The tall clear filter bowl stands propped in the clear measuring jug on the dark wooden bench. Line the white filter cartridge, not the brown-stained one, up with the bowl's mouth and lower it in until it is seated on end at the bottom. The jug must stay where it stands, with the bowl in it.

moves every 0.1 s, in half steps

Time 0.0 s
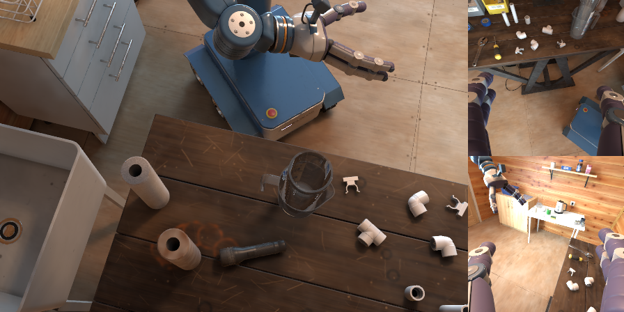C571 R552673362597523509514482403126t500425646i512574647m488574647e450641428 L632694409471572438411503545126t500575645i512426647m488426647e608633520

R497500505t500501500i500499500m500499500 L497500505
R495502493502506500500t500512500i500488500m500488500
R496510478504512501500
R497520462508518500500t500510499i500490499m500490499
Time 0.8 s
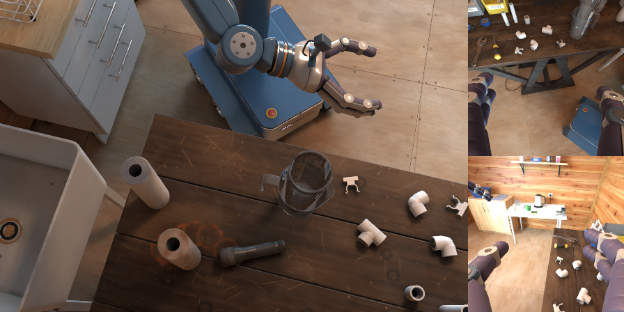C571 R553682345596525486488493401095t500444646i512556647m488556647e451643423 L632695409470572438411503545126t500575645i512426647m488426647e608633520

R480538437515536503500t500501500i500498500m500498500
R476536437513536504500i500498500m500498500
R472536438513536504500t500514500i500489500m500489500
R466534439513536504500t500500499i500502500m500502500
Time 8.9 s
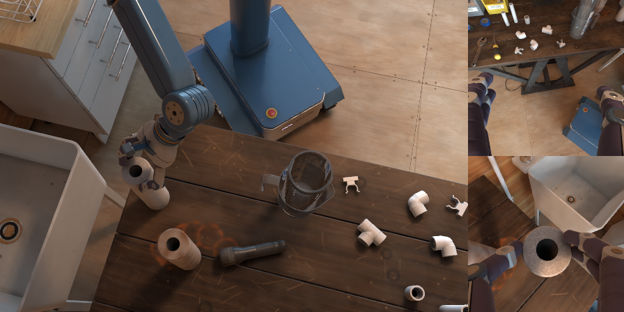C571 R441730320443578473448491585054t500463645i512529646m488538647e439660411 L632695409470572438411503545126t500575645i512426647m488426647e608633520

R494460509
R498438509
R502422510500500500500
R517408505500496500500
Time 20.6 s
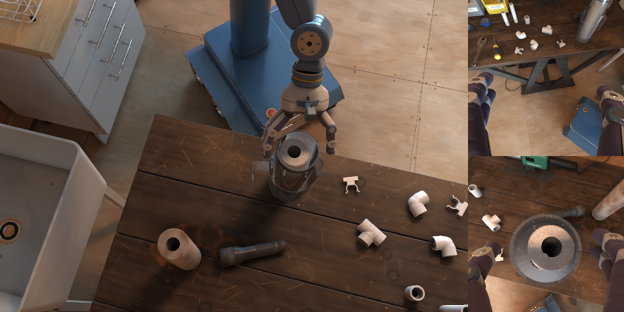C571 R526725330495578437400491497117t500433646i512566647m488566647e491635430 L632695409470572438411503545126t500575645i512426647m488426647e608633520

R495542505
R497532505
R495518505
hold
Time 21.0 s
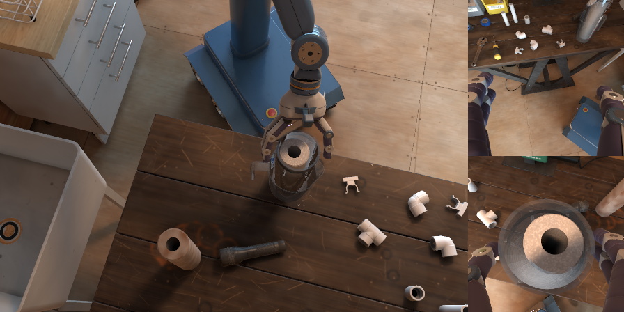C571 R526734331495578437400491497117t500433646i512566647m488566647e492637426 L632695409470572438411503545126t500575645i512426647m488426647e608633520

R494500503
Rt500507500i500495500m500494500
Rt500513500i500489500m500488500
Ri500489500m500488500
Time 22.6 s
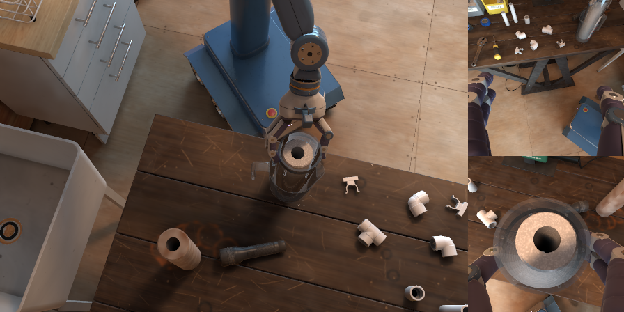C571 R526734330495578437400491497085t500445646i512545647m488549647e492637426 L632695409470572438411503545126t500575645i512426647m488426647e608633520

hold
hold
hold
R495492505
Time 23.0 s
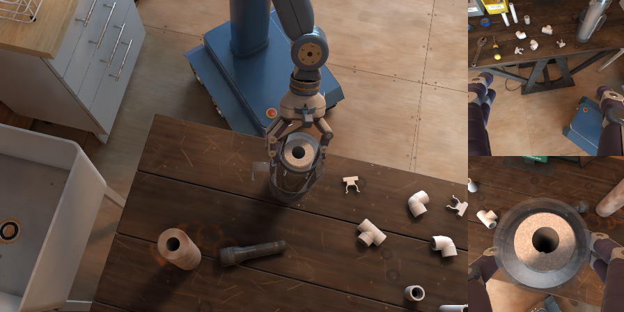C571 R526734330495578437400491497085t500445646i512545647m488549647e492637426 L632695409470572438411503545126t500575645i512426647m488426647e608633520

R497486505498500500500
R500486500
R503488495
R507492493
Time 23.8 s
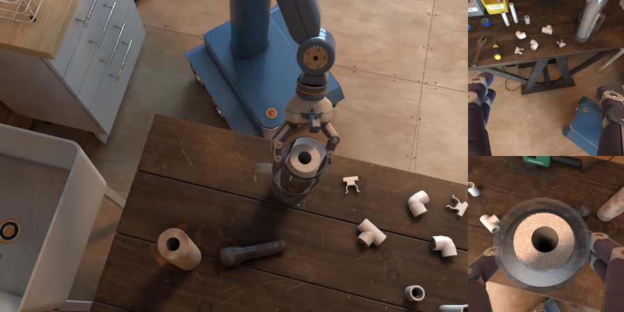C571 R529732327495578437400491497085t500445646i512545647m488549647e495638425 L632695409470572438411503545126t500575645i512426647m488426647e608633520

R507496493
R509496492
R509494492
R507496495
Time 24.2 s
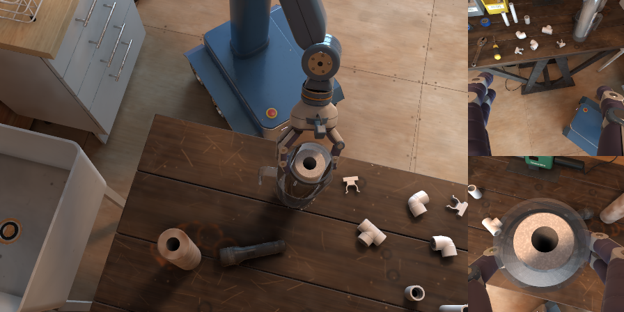C571 R531732324495578437400491497085t500445646i512545647m488549647e497640424 L632695409470572438411503545126t500575645i512426647m488426647e608633520

R504498497
R498504502
R495508507
hold
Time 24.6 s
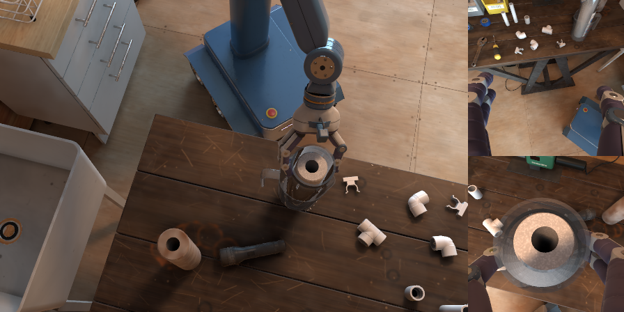C571 R532733323495578437400491497085t500445646i512545647m488549647e498641422 L632695409470572438411503545126t500575645i512426647m488426647e608633520

R493498507
hold
hold
hold
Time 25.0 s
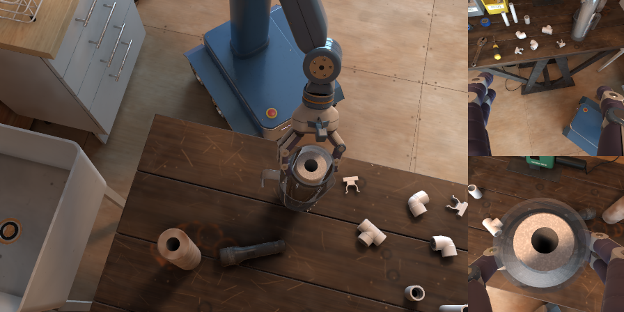C571 R532734323495578437400491497085t500445646i512545647m488549647e498641422 L632695409470572438411503545126t500575645i512426647m488426647e608633520

hold
hold
hold
R496492503
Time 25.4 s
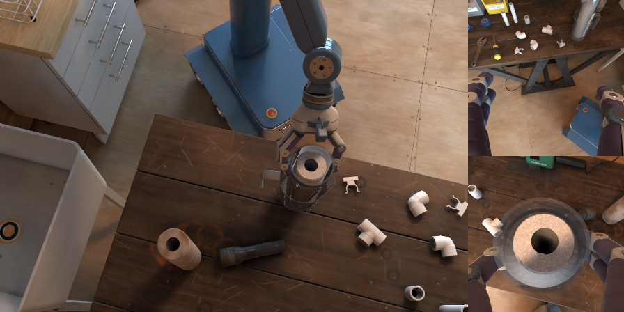C571 R532734323495578437400491497085t500445646i512545647m488549647e498641422 L632695409470572438411503545126t500575645i512426647m488426647e608633520

R496488501
R495488497
R495492493
R494494491
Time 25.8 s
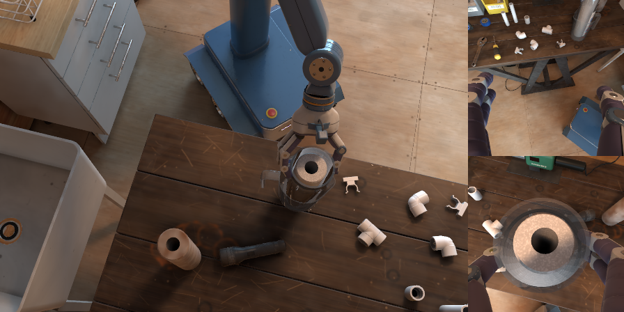C571 R532732321495578437400491497085t500445646i512545647m488549647e497641421 L632695409470572438411503545126t500575645i512426647m488426647e608633520

R494496491
R495498493
R497498493
R496502499
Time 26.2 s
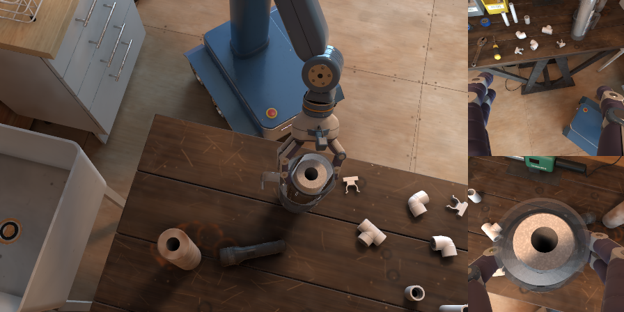C571 R532733319495578437400491497085t500445646i512545647m488549646e497643419 L632695409470572438411503545126t500575645i512426647m488426647e608633520

R495506505
R495504507
hold
hold
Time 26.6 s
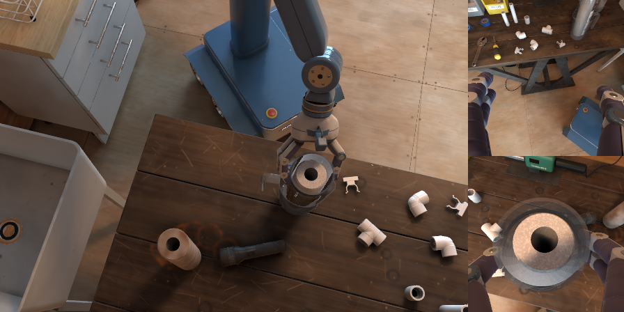C571 R532733319495577437400491497085t500445646i512545647m488549646e497643419 L632694409470572438411503545126t500575645i512426647m488426647e608633520

hold
hold
hold
hold
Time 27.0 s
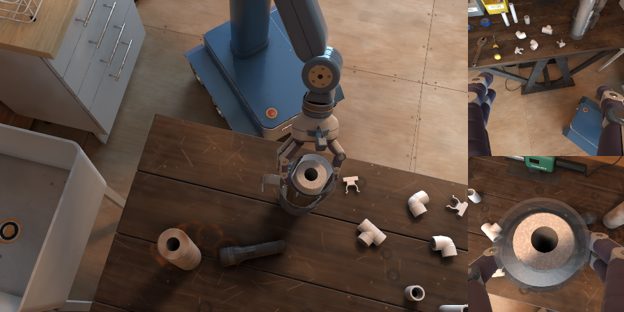C571 R532733319495577437400491497085t500445646i512545647m488549646e497643419 L632694409470572438411503545126t500575645i512426647m488426647e608633520

R497498505
hold
hold
hold
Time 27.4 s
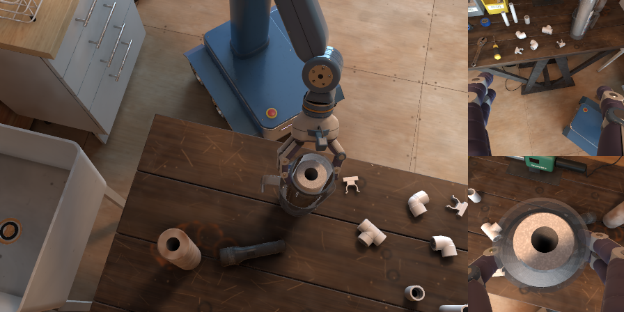C571 R532733319495578437400491497085t500445646i512545647m488549646e497643419 L632695409470572438411503545126t500575645i512426647m488426647e608633520

R494500503t500521499i500486498m500482499
Rt500508501i500495500m500493500
Rt500499500i500501500m500501500
Rt500497500i500503500m500503500
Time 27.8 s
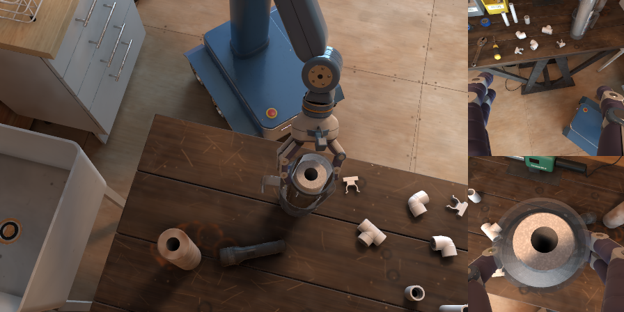C571 R532734319495577437400491497087t500443646i512545647m488549646e497643419 L632694409470572438411503545126t500575645i512426647m488426647e608633520

Rt500496500i500505500m500505500
Rt500488499i500519500m500515500
Rt500486499m500514500
Rt500494500m500509500
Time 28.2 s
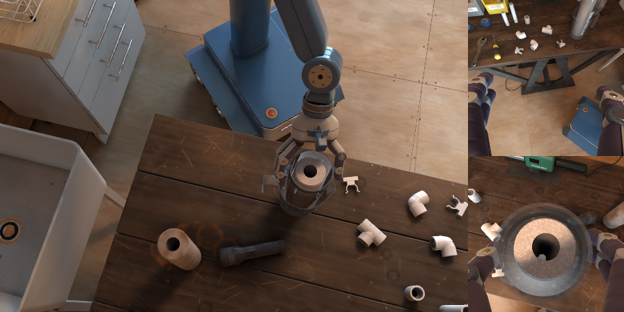C571 R532734318495577437400491497113t500432645i512561647m488562647e497643419 L632695409470572438411503545126t500575645i512426647m488426647e608633520

Rt500501500i500504499
hold
Rt500502500
Rt500501500
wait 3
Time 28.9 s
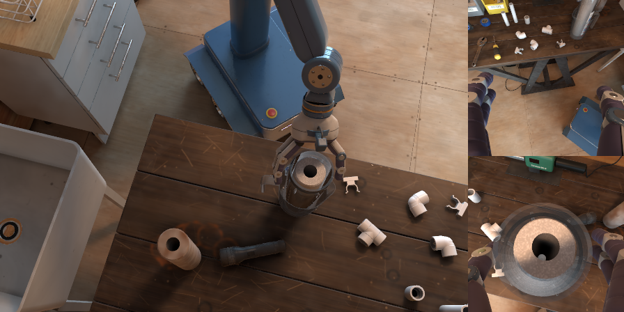C571 R532734318495577437400491497114t500434645i512565647m488565647e497643419 L632695409470572438411503545126t500575645i512426647m488426647e608633520

R496480503
R496458503
R497430505
R495412507
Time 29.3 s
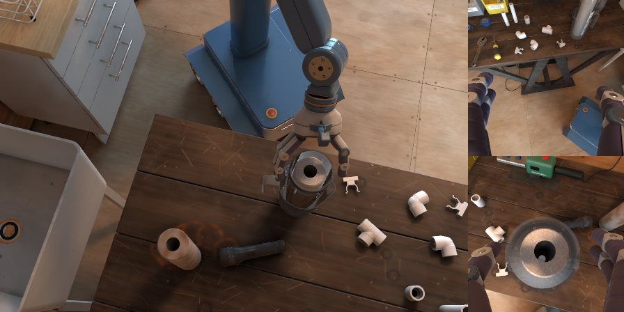C571 R532723318495577437400491497114t500434645i512565646m488565647e496641422 L632695409470572438411503545126t500575645i512426647m488426647e608633520

R497400515
R498400523
R500404535
R502414542
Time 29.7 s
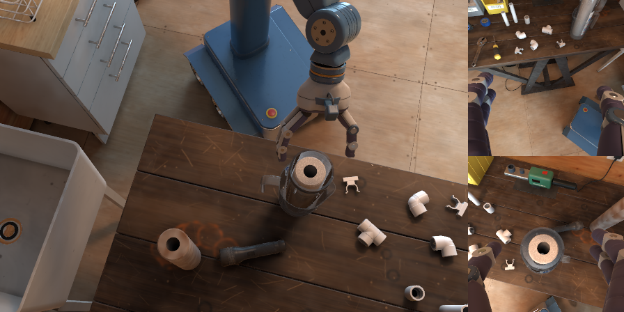C571 R532704323495577437400491497114t500434645i512565646m488565647e493635431 L632695409470572438411503545126t500575645i512426647m488426647e608633520

R500428541
R498444533
R497468519
hold
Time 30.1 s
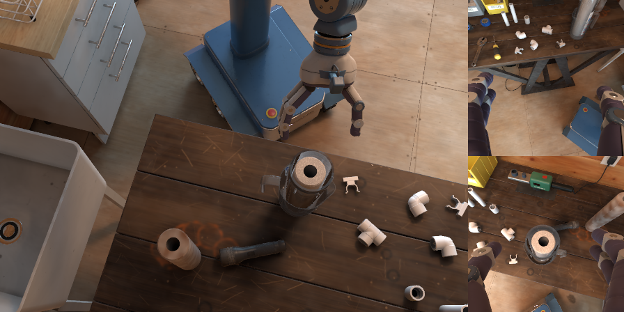C571 R532694329495577437400491497114t500434645i512565646m488565647e492632439 L632694409470572438411503545126t500575645i512426647m488426647e608633520

hold
hold
hold
hold
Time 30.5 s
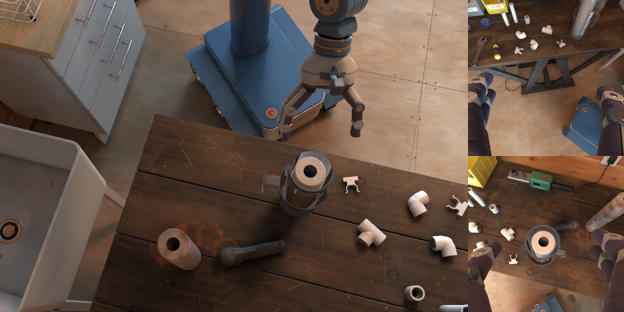C571 R532694328495577437400491497114t500434645i512565646m488565647e492632439 L632695409470572438411503545126t500575645i512426647m488426647e608633520

hold
hold
hold
hold
hold
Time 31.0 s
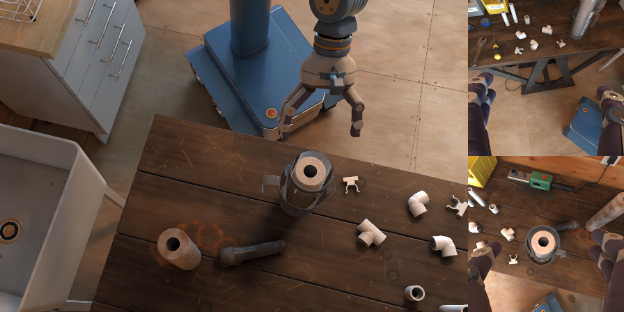C571 R532694328495577437400491497114t500434645i512565646m488565647e492632439 L632695409470572438411503545126t500575645i512426647m488426647e608633520

hold
hold
hold
hold
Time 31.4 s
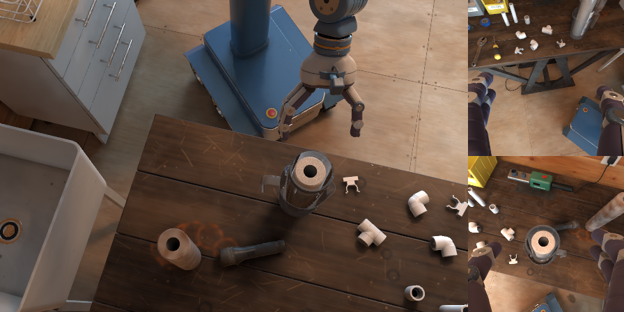C571 R532694328495577437400491497114t500434645i512565646m488565647e492632439 L632694409470572438411503545126t500575645i512426647m488426647e608633520

hold
hold
hold
hold
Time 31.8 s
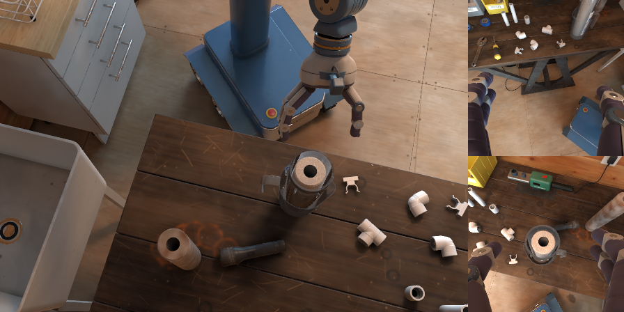C571 R532694328495577437400491497114t500434645i512565646m488565647e492632439 L632694409470572438411503545126t500575645i512426647m488426647e608633520

done
